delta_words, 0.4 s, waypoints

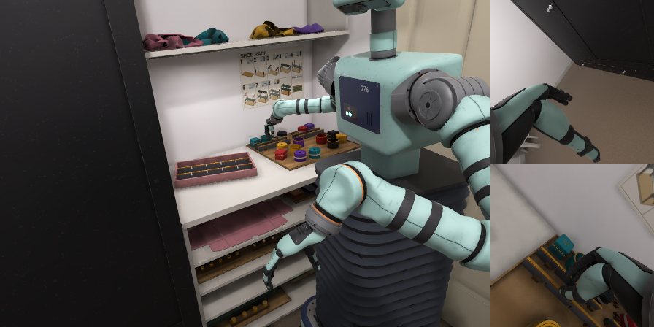R 87 522 1519, 0 100 0, -47 0 88, 15, tips 13 25 104, 17 53 106, 3 54 105. L 54 428 439, 0 100 0, 97 0 24, 81, tips 13 10 103, 18 -89 104, 3 -90 105. Base. Camera 590, -4 40 92, 100 9 0

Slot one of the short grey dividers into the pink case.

R right 1 down 35 near 1 tipaway 0 open 1t500500500i500500499m500500500 L right 0 B500500500
